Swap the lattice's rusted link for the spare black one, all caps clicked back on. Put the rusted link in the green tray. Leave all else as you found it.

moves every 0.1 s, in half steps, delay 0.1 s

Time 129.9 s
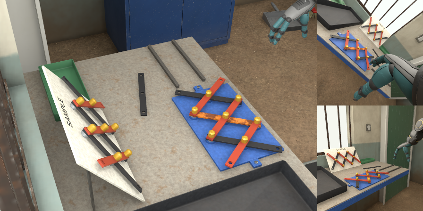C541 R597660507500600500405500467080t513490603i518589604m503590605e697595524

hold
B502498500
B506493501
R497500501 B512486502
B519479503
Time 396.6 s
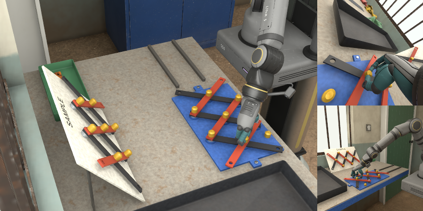C541 R561699444500600500447500415005t514526590i515550592m506538553e587610533

Rt500499500i500501500
Rt500498500i500501500
Rt500498500i500502500
R499498502t500497500
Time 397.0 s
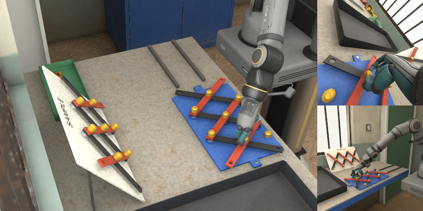C541 R561699444500600500447500415008t514524590i515551592m506538553e587610533

Rt499494500i499507499m500500501
Rt499494500i499508499m500499505
Rt500498500m500500505
Rm500500505
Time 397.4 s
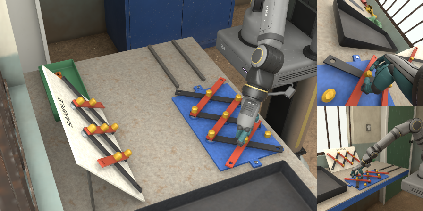C541 R561698444500600500447500415017t513518590i514558591m506537556e587609533

R499496502m500500505
R499480502
R505464504
R527462517
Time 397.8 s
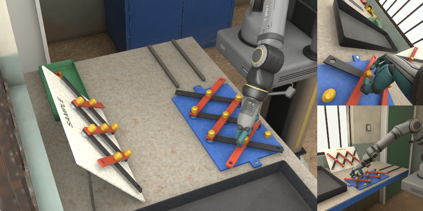C541 R561697444500600500447500415017t514519590i514560591m506537562e587609534

R557472534
R589486550
R601502557
R585528550
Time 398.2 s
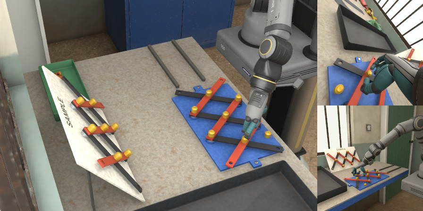C541 R569693449500600499447500415017t514519590i514560591m506537562e592604540

R555552533
R526560519502500501500
R509556509
R503536504
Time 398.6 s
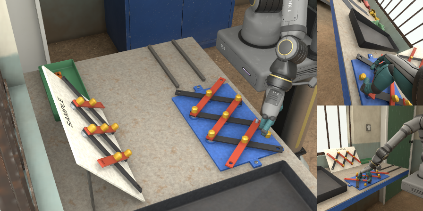C541 R578700454500600500447500415017t514519590i514560591m506537562e597605539

hold
R499506502
hold
hold
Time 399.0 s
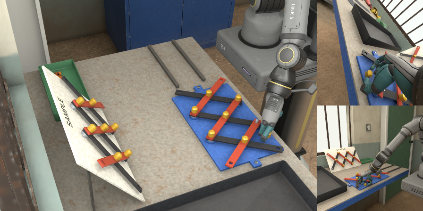C541 R579704454500600500447500415017t514519590i514560591m506537562e598606537

hold
Rt501505500i501495500
R496500503
hold
Rt500502500i500495500
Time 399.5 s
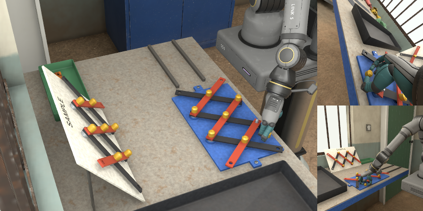C541 R579704454500600500447500415010t515523590i515556591m506537562e598606537

hold
Rt500501500i500495500
Rt500502500i501495500
Rt500501500i500499500
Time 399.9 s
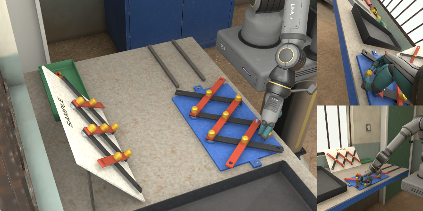C541 R579704454500600500447500415007t515524591i515551592m506537562e598606537

Rt500503498i501497498
Rt500507496i501494496m500500497
Rt501510495i502491494
R499496502t501509496i501491495
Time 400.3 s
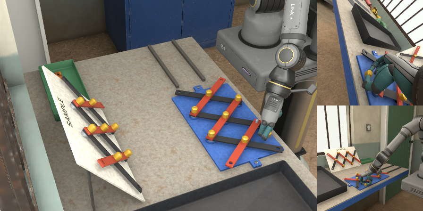C541 R579704454500600500447500415005t514526589i515550591m506537560e598606537

R499482502t502510497i502490496m500500497
R496466503
R490446511t501510496m500500497
R481438522i501490495m500500497
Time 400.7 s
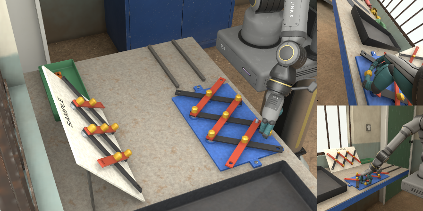C541 R578700454500600500447500415005t515526590i516550592m506537557e597605539

R470450539
R461470548
R465496545m500500498
R473510534
